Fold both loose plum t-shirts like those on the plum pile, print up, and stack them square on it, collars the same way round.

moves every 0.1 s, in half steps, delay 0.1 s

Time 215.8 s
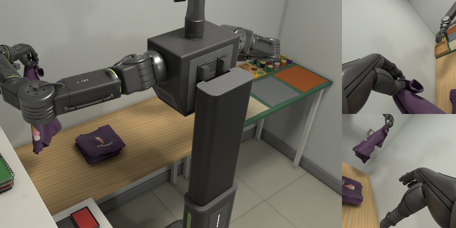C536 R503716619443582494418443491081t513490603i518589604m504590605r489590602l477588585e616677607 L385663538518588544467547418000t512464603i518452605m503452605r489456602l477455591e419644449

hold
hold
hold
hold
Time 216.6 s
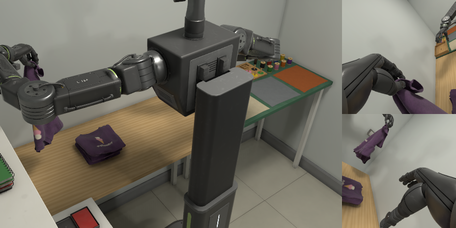C536 R503716619443582494418443491081t513490603i518589604m504590605r489590602l477588585e616677607 L385663537518588544467547418000t512464603i518452605m503452605r489456602l477455591e419644449

hold
hold
hold
hold
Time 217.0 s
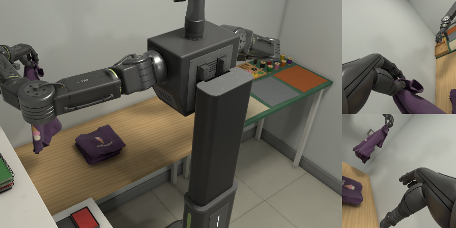C536 R503716619443582494418443491081t513490603i518589604m504590605r489590602l477588585e616677607 L385663537518588544467547418000t512464603i518452605m503452605r489456602l477455591e419644449

hold
hold
hold
hold
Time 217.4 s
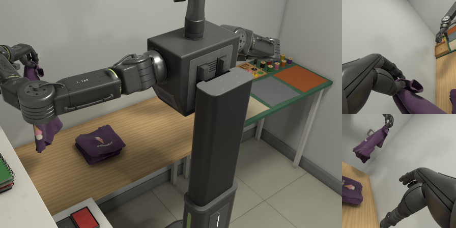C536 R503716619443582494418443491081t513490603i518589604m504590605r489590602l477588585e616677607 L385663537518588544467547418000t512464603i518452605m503452605r489456602l477455591e419644449

hold
hold
hold
hold
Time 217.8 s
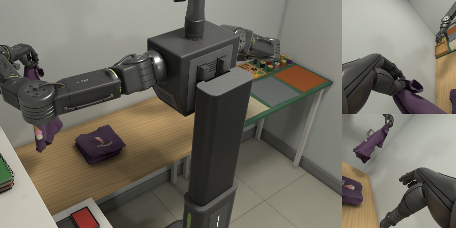C536 R503716619443582494418443491081t513490603i518589604m504590605r489590602l477588585e616677607 L385663537518588544467547418000t512464603i518452605m503452605r489456602l477455591e419644449

hold
hold
hold
hold
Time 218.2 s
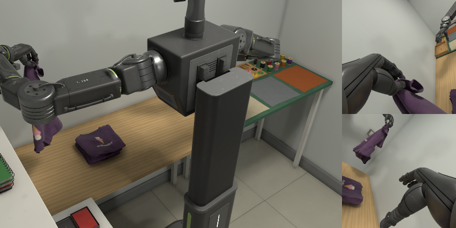C536 R503716619443582494418443491081t513490603i518589604m504590605r489590602l477588585e616677607 L385663537518588544467547418000t512464603i518452605m503452605r489456602l477455591e419644449

hold
hold
hold
hold
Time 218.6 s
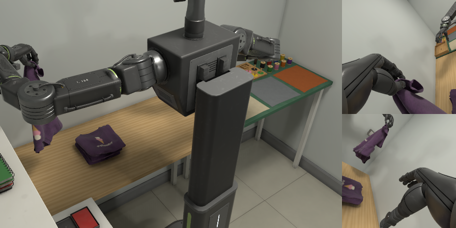C536 R503716619443582494418443491081t513490603i518589604m504590605r489590602l477588585e616677607 L385663537518588544467547418000t512464603i518452605m503452605r489456602l477455591e419644449

hold
hold
hold
hold
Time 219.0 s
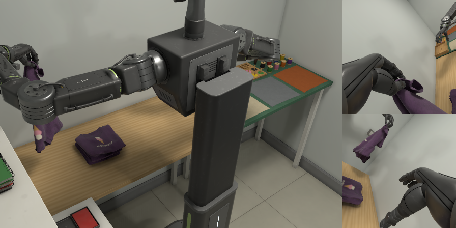C536 R503716619443582494418443491081t513490603i518589604m504590605r489590602l477588585e616677607 L385663537518588544467547418000t512464603i518452605m503452605r489456602l477455591e419644449

hold
hold
hold
hold
hold
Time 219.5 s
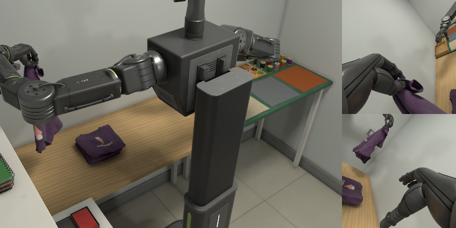C536 R503716619443582494418443491081t513490603i518589604m504590605r489590602l477588585e616677607 L385663537518588544467547418000t512464603i518452605m503452605r489456602l477455591e419644449

hold
hold
hold
hold
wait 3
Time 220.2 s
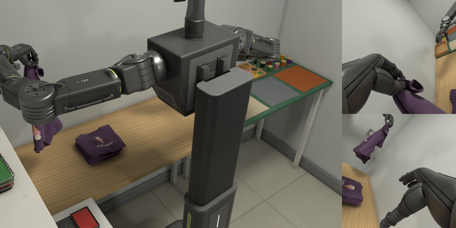C536 R503716619443582494418443491081t513490603i518589604m504590605r489590602l477588585e616677607 L385663537518588544467547418000t512464603i518452605m503452605r489456602l477455591e419644449

hold
hold
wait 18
B497498499
B490491498
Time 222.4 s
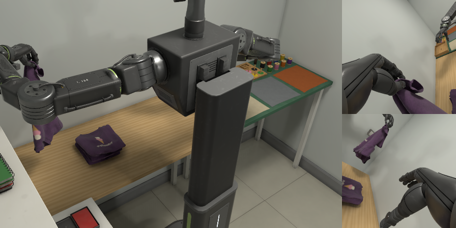C536 R503716619443582494418443491081t513490603i518589604m504590605r489590602l477588585e616677607 L385663537518588544467547418000t512464603i518452605m503452605r489456602l477455591e419644449

B481483496
B471475494
B463468492
B456462490
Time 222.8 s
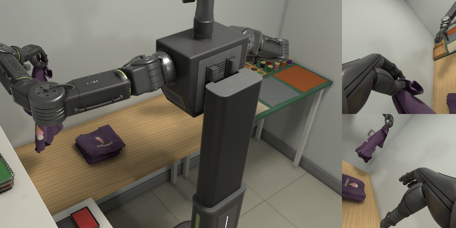C536 R515716617444582494418443492081t513490603i518589604m504590605r489590602l477588585e627677604 L397664538519588543466547419000t512464603i518452605m503452605r489456602l477455591e429643448

B453459489
B451457489
B452458490
B454461490
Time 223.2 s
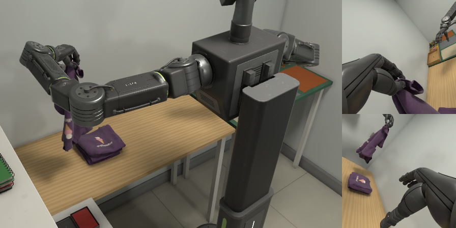C536 R543716614443582496418443494081t513490603i518589604m504590605r489590602l477588585e655677597 L422663538520588543463547420000t512464603i518452605m503452605r489456602l477455591e452644448

B459465491
B466470493
B475477495
B484486496
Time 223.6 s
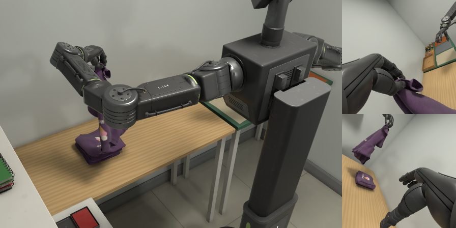C536 R569716610443582498418443496081t513490603i518589604m504590605r489590602l477588585e680677590 L446663537521588542461547421000t513464603i518452605m503452605r489456602l477455591e473644447

hold
hold
hold
hold
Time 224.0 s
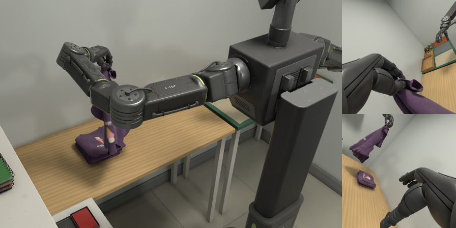C536 R574716609443582498418443497081t513490603i518589604m504590605r489590602l477588585e686677589 L451663537521588542461547421000t513464603i518452605m503452605r489456602l477455591e478644446

hold
hold
hold
hold
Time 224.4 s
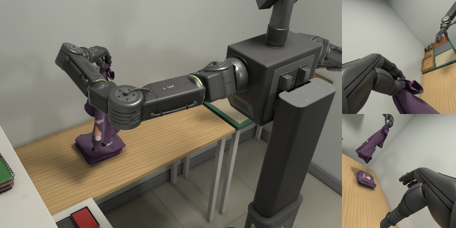C536 R574716609443582498418443497081t513490603i518589604m504590605r489590602l477588585e686677589 L451663537521588542461547421000t513464603i518452605m503452605r489456602l477455591e478644446

hold
hold
hold
hold
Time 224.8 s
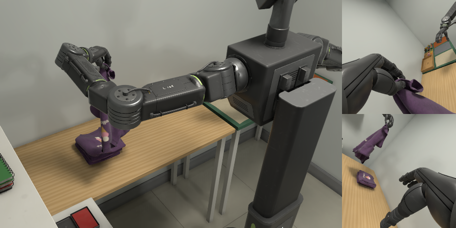C536 R573716609443582498418443497081t513490603i518589604m504590605r489590602l477588585e686677589 L450664537521588542461547421000t513464603i518452605m503452605r489456602l477455591e478644446

hold
hold
hold
hold
